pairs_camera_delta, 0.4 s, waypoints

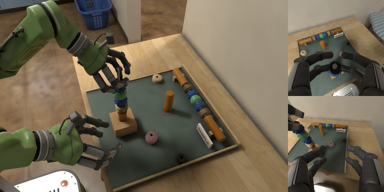R -93 110 566, 68 8 73, 52 65 -55, 53, tips 18 -34 146, 18 34 147, -18 34 147, -18 -34 147. L -54 -46 658, 68 51 52, -8 76 -65, 17, tips 18 19 129, 18 -14 129, -18 -22 131, -18 19 131. Base. Camera 731, 1 -65 -76

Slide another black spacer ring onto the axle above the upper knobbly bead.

R: position x=+0 y=+0 z=+0 grip=+1 thumb thumb_x=+0 thumb_y=+0 thumb_z=+0 index index_x=+0 index_y=+0 index_z=+0 middle middle_x=+0 middle_y=+0 middle_z=+0 ring ring_x=+0 ring_y=+0 ring_z=+0 | L: position x=+0 y=-1 z=+0 rotation rx=+0.0 ry=-0.2 rz=+0.2 grip=+30 thumb thumb_x=+0 thumb_y=+12 thumb_z=+1 index index_x=+0 index_y=-18 index_z=+1 middle middle_x=+0 middle_y=-9 middle_z=+0 ring ring_x=+0 ring_y=+13 ring_z=+0
